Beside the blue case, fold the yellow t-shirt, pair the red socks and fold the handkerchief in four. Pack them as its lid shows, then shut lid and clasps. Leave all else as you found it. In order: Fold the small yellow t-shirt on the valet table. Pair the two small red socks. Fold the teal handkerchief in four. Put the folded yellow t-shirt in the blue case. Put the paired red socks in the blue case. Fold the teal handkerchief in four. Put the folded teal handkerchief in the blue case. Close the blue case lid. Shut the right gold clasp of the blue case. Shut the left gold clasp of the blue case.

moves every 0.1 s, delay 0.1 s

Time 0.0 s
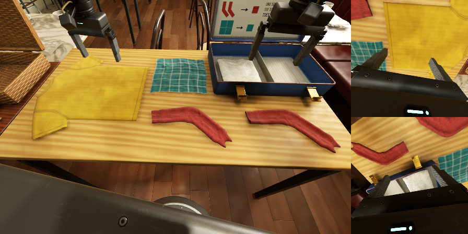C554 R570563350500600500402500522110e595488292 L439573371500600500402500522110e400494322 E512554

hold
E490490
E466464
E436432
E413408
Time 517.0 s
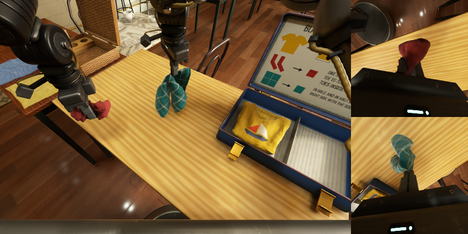C552 R500587372500599515457487589002e546503320 L436591328500600501463500593013e381505305 E500552

R507509473
R507509473
R506509474
R505510474
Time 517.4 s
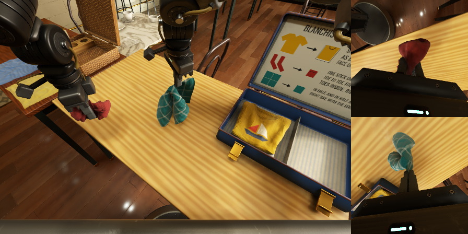C552 R503591361501599515457487589002e554501320 L436591328500600501463499593013e381505305 E500552

R504510475
R503511478
R501510491499499501500
R500510505499498502500
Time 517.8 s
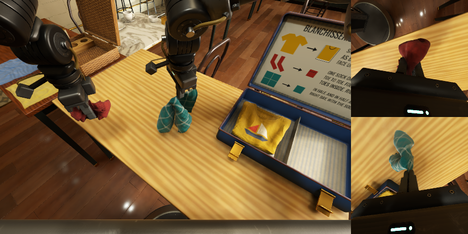C552 R505595351501599515457487589002e558501321 L436591328500600501463499593013e381505305 E500552

R501510514499498502500
R501511515499498502500
R500511516500498502500
R500511516
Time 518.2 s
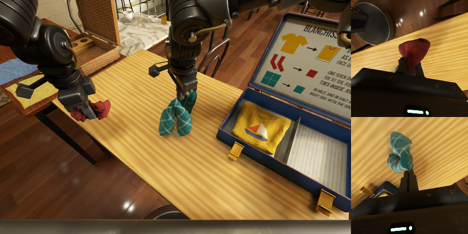C552 R505599355498599513455488588002e559505323 L436591328500600501463499593013e381505305 E500552

R501512517
R501512518500500501500
R501513519
R501513520
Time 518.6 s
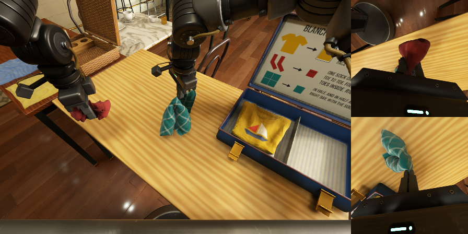C552 R505604362496599513454487588002e559510326 L436591328500600501463499593013e381505305 E500552

R501514520
R501515521
R500515521
R500515521
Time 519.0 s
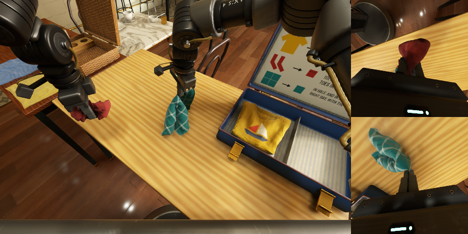C552 R506610370496599513454487588002e556516328 L436591328500600501463499593013e381505305 E500552

R501514520
R501514519
R501515519
R501515519e490523505
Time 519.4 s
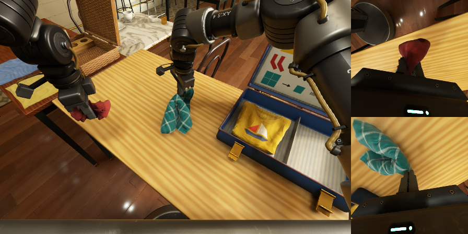C552 R506616379496599513454487588002e551523330 L436591328500600501463499593013e381505305 E500552

R500515519
R501515518
R501513518
R500512517e486523501
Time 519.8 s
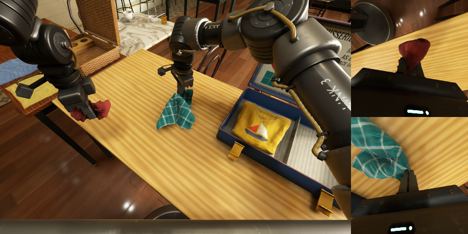C552 R506623387496599513454487588002e547532331 L436591328500600501463499593013e381505305 E500552

R500512516e485524500
R501513516
R501512516
R501510515
